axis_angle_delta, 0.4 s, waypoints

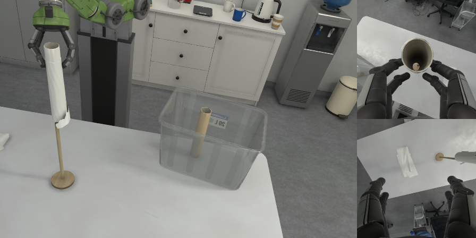R 656 -180 532, 0 0 -100, 24 97 0, 126, tips 18 -74 147, 18 74 147, -18 74 147, -18 -74 147. L 646 56 462, 50 19 -85, 34 -94 -1, 37, tips 19 26 147, 18 -27 147, -18 -22 146, -18 22 146. Camera 1392 401 908, -80 3 -60, -8 98 15

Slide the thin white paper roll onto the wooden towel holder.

right position: -0.1 0.1 0.1; rotation: 0.21 0.29 0.94 0.6; index: 0.0 0.0 0.0; middle: 0.0 0.0 0.0
left position: 0.6 -0.7 -0.1; rotation: -0.44 -0.77 -0.46 0.8; gripper: 2.3; thumb: 0.0 -0.4 -0.1; index: 0.0 0.6 -0.1; middle: 0.0 0.0 0.0; ring: 0.0 0.0 0.0
